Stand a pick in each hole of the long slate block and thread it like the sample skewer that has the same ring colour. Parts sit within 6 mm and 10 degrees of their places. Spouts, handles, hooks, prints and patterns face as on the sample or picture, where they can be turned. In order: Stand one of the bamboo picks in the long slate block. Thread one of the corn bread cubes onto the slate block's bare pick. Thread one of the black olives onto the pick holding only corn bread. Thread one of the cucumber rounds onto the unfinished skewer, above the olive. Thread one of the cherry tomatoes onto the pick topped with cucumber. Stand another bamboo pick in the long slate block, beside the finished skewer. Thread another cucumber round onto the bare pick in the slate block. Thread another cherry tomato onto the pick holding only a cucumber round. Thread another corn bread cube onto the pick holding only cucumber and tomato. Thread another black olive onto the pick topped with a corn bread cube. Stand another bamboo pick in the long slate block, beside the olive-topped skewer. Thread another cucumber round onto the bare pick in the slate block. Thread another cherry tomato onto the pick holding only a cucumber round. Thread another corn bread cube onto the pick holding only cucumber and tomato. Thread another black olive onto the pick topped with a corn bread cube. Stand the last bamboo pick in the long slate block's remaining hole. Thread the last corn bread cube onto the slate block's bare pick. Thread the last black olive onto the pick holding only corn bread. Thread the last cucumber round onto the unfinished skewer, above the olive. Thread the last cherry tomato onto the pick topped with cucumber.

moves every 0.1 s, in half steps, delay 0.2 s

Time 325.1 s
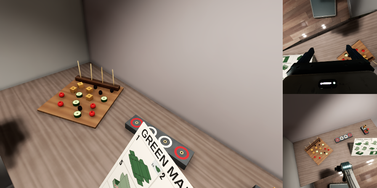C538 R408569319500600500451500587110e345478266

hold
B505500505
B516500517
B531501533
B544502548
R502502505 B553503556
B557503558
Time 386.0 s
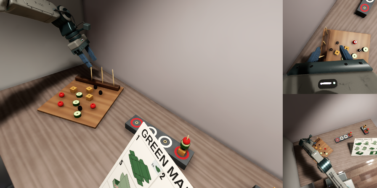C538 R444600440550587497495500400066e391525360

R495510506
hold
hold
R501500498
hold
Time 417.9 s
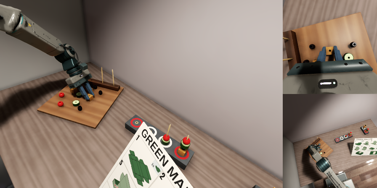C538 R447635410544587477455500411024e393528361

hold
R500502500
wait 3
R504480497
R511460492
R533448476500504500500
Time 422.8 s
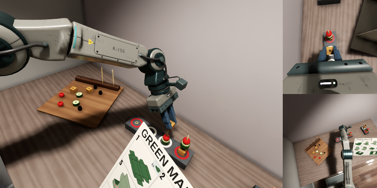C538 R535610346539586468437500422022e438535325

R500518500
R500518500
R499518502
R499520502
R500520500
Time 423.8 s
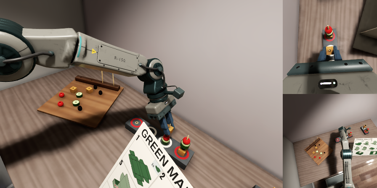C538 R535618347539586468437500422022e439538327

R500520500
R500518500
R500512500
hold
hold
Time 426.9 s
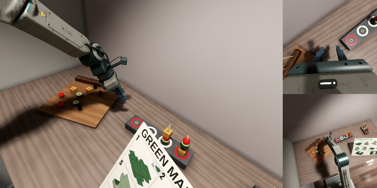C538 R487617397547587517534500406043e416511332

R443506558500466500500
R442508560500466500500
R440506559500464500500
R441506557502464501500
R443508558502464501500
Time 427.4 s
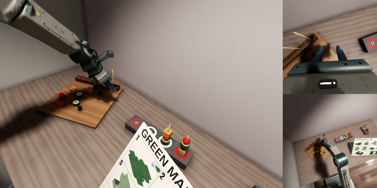C538 R471618413539587531563499422043e415513334

R443510558500464500500
R443512558500464500500
R445512553500464500500
R453512546500464500500
R466514534500464500500
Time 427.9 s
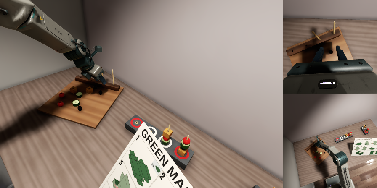C538 R456621429526587542585500448043e419519336

R475516523499468502500
R487514511501480503500
R495512504502492501500
hold
hold
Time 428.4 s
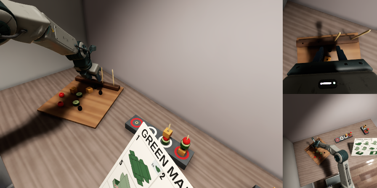C538 R449624436514587548596500471043e426526335

hold
R500518500
R499536502
R497546501
R497542501
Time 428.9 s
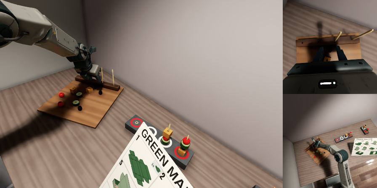C538 R449628436514587548596500471043e426528336

R498532499
R502518501
R501508498
hold
hold
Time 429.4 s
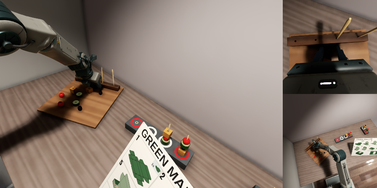C538 R448636436514587548596500471043e426532339

R500500500500500500472
hold
hold
hold
hold
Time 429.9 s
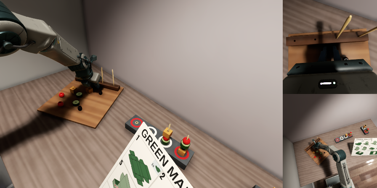C538 R448636436514587548596500471018e426532339

hold
R504478497500502500500
R511456488500508500500
R531446467500520500500
R553452446500530500500
R567458433500536500500
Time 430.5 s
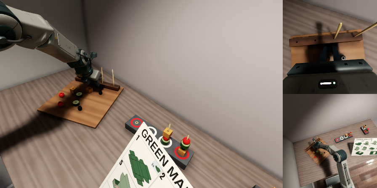C538 R451629433518587547593500464018e425525336

R572462427500538500500
R573464425500538500500e479456475
R573468425500538500500
R570470426498538499500
R573470425498536499500
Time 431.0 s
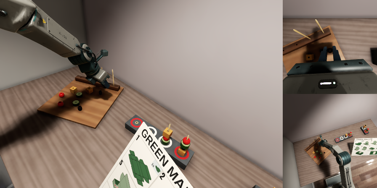C538 R472618411534586537573500432018e420513329

R572472423500536500500
R574474424500538500500
R572476423500538500500
R573474425500536500500
R574474424498536499500
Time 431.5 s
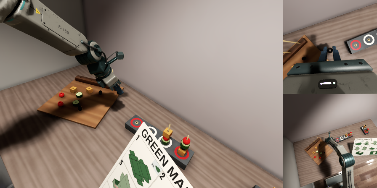C538 R491611390544587523546500411018e419508322

R574476424500538500500
R572478423500538500500
R572478423500538500500
R572480423500538500500
R571482424500536500500
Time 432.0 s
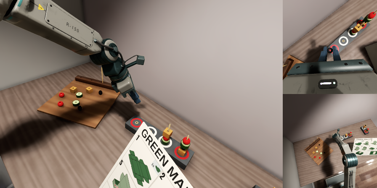C538 R509605371549587508515500401018e423508317

R570484426498536499500
R566486431498538499500
R554494445500538500500
R539500460500534500500
R519506476500520500500
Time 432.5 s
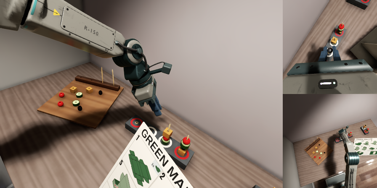C538 R527601352549587490480500402018e429514316

R505508494500508500500
hold
hold
R500500500
hold
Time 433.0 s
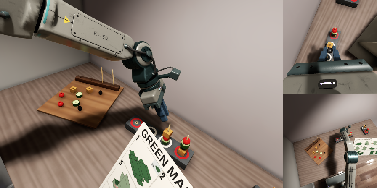C538 R529602349547587486471500404018e431517317

R501500498
R511502497
R523502494
R528506494
R526508493
R515510497
R508512497
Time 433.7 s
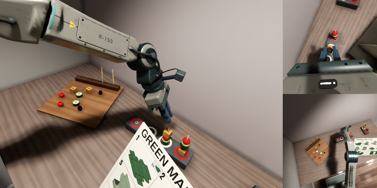C538 R535604348547587485471500404018e434521316

R503516499
R500520500
R500522500
R500524500
R500526500
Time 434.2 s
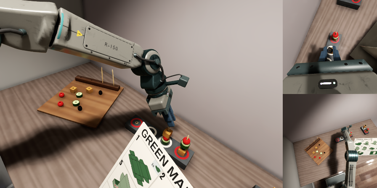C538 R536608347548587486471500404018e436524317

R500528500
R498528499
R498528499500500500500
R498526499
R499522502
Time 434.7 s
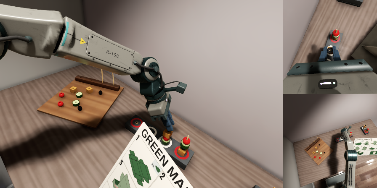C538 R536614347548587486471500404018e437526318

R499514502
hold
hold
hold
R500506500500500500530
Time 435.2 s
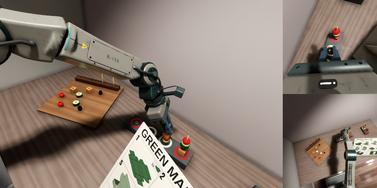C538 R536616347548586486471500404018e437527318

R500504500
hold
R501494498
R498492499
R496490503
R478478516500498500500
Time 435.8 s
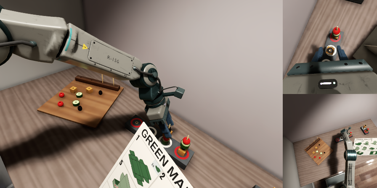C538 R536616347548586486471500404048e437527318

R456468531500496500500
R438466553500496500500
R430472569499494502500
R428480577499494502500
R427482579500494500500
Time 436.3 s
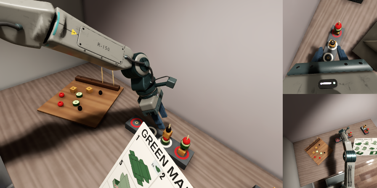C538 R526610356549586487474500403048e429518322

R428484582500494500500
R428484582500494500518
R428488582500494500500
R428488582500492500500
R430488583499492502500
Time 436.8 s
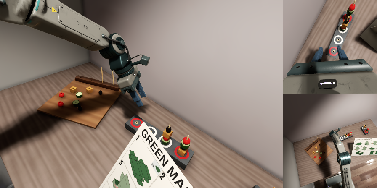C538 R506605378549586490480500402065e418514332

R430488583501494503500
R430490583502494501500
R430490583500494500500
R430492583500494500500
R429494585500492500500
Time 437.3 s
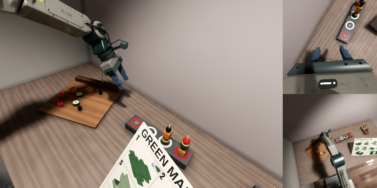C538 R487602401549587493486500401066e409515341

R429494585500492500500
R430494583500494500500
R433498580500494500500
R438500576500494500500
R448504561500494500500
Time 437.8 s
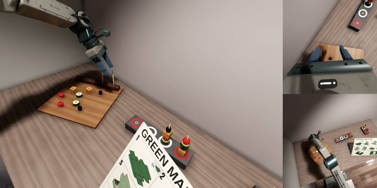C538 R466600426550587496493500400066e401521352

R463510544500494500500
R482512522
R494510508
R500506500
hold
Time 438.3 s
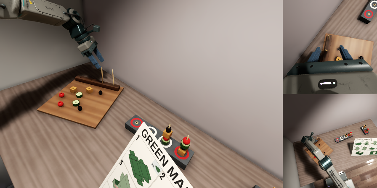C538 R458602436550587498496500400066e398528358

R503500499500498500500
hold
hold
R501510512
R503524524500500500480
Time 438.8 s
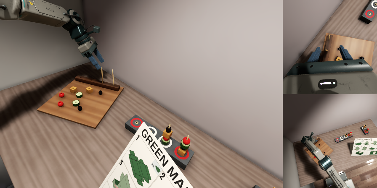C538 R458603436550587498497500400066e398528358

R504550527
R503572520
R502586510
R500588504501500498486
R501570503
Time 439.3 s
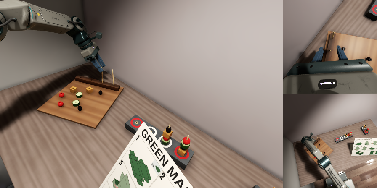C538 R459615441550587498497499400046e399541364

R500544500
R501518498
hold
R500500500
hold
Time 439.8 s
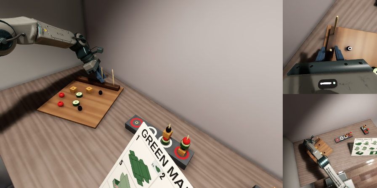C538 R459628442550586498497500400032e399546366

R500500500500500500468
hold
hold
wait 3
R500492500501500498500
R498480499501500494500
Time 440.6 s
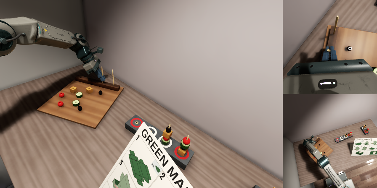C538 R459628442550586498497500400004e399546366

R500456496
R507442486499502497500
R530448459500510500500
R551464432499516502500
R564478416499520502500
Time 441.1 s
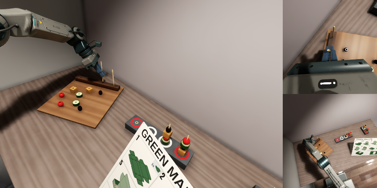C538 R461618438553585497494500400004e399537363

R566486413500520500500
R563492414500520500500
R563494414500518500500
R563496414500518500500
R563498414498520499500
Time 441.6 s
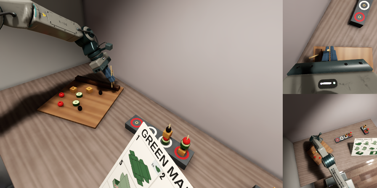C538 R479614415551585488477501403004e406527353

R565500414500520500500
R563502414499520502500
R564502412500520500500
R563502414500518500500
R563504414500518500500
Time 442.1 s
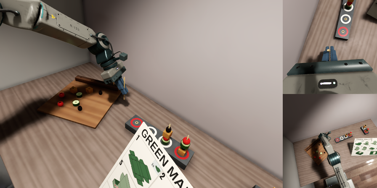C538 R497614388548585478457500410004e415524345

R564506416500520500500
R562510420500520500500
R558512424498518499500
R544514437498518499500
R530516455500518500500
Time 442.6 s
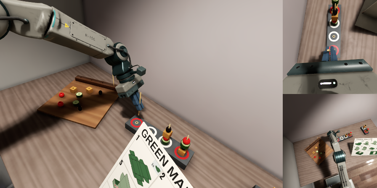C538 R513617366543585469442500418004e424526337

R516514479
R506510492500504500500
R500504500
hold
hold
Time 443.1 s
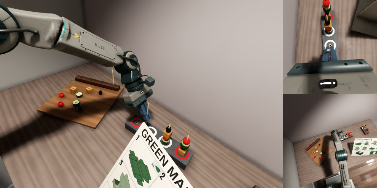C538 R516619362541585467437500423004e428530336

hold
R511500492
R520502483
R524506481
R521508482
R515512488
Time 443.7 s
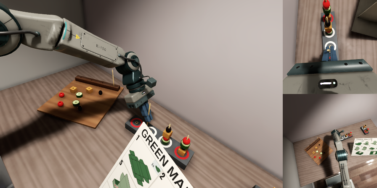C538 R519620360541585467437500423004e430531335

R507514495
R503516499
R500518500
hold
R498504499
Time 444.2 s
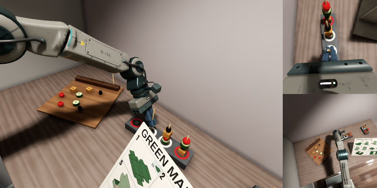C538 R522623358541585467437500423004e431534334

hold
hold
R502514501
R502528501
R500528500
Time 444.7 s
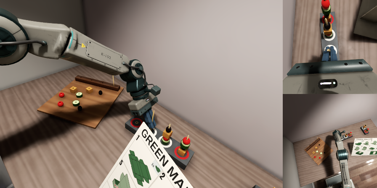C538 R522625358541585467437500423004e432535335

R500518500
hold
R500504500
hold
hold
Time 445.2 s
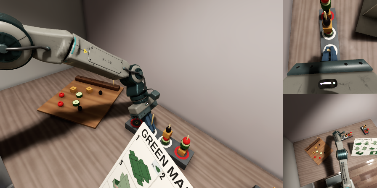C538 R522629358541585467437500423004e432537335

R500502500500500500539
hold
R500498500
R500494500
R500494500
R497492501
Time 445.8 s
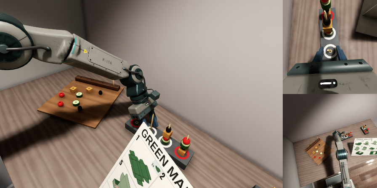C538 R522629358541585466437500423043e432537335

R479480509
R458470523
R434472535
R418480540
R411486541501500503500
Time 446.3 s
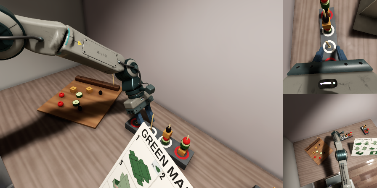C538 R513624362541585467437500423043e427530337

R411488541
R409492540
R408494542
R408496542
R409498540
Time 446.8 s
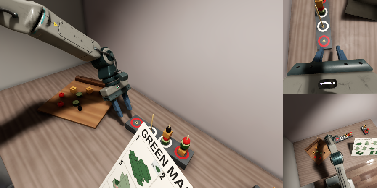C538 R489621374540585467437500422043e413520343

R407500539501500503500
R406500541
R408500542
R409500540
R409504540502500501500
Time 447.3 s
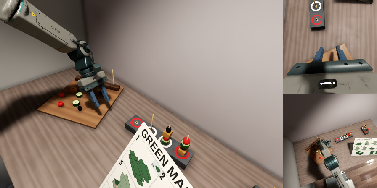C538 R464621386540586468437500422043e400515348

R409506540
R412506538
R419510534
R436514527501500503500
R456514520
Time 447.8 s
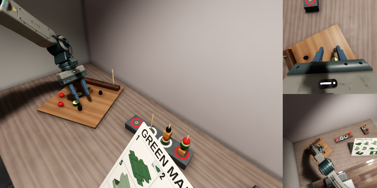C538 R438623397539586468437500422043e389515353

R477514509
R492512503
hold
R502502501
hold
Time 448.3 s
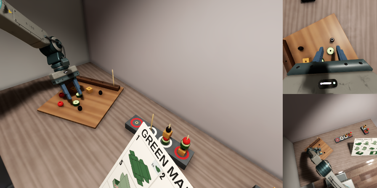C538 R434626399539587469437500422043e387516355

hold
R500518500
R500536500
R500546500
R500542500
R498532499
